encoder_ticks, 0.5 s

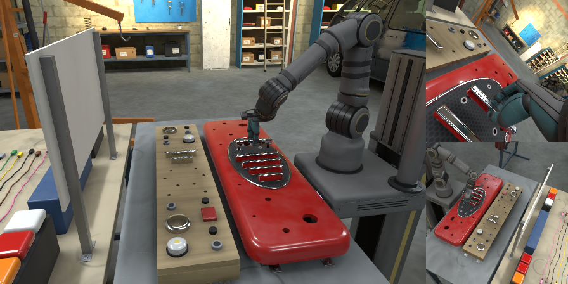R joints -24 -6 -10 132 -41 70 123, 344 -46 967, 0 -2 -100, 0 -100 2, 9, tips 13 28 104, 18 50 105, 3 50 105. Torso joints 520. Base. Camera 623 846 1374, -15 -90 -41, -99 16 0
1780,1974,1931,3547,1585,2848,3444,9,13,28,104,18,50,105,3,50,105,520,0,0,2048

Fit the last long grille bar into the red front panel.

1778,1998,1936,3558,1582,2824,3483,0,14,40,100,18,41,102,3,46,103,520,0,0,2048
